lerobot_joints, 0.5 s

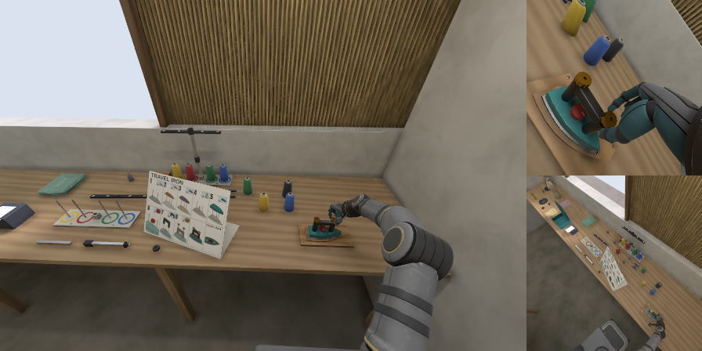R joints 34 55 22 74 12 25 -50, 630 -125 899, 1 0 -100, 96 27 0, 18, tips 10 18 105, 17 58 106, 6 37 59. Torso joints 584. Base. Camera 27 162 1575, 80 3 -59, 4 -100 0
{"j1.pos": 33.7, "j2.pos": 54.5, "j3.pos": 22.4, "j4.pos": 73.8, "j5.pos": 12.1, "j6.pos": 24.6, "j7.pos": -50.5, "grip.pos": 22, "thumb_x.pos": 9.6, "thumb_y.pos": 17.6, "thumb_z.pos": 104.7, "index_x.pos": 16.9, "index_y.pos": 58.3, "index_z.pos": 105.6, "middle_x.pos": 5.9, "middle_y.pos": 37.1, "middle_z.pos": 59.0, "t1.pos": 584.2, "forward.pos": 0.0, "left.pos": 0.0, "turn_left.pos": 0.0}

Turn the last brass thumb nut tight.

{"j1.pos": 33.6, "j2.pos": 54.5, "j3.pos": 22.4, "j4.pos": 73.8, "j5.pos": 12.1, "j6.pos": 24.6, "j7.pos": -50.5, "grip.pos": 0, "thumb_x.pos": 9.0, "thumb_y.pos": 38.1, "thumb_z.pos": 102.6, "index_x.pos": 19.6, "index_y.pos": 37.4, "index_z.pos": 100.7, "middle_x.pos": 5.9, "middle_y.pos": 37.1, "middle_z.pos": 58.2, "t1.pos": 584.2, "forward.pos": 0.0, "left.pos": -0.3, "turn_left.pos": 0.0}
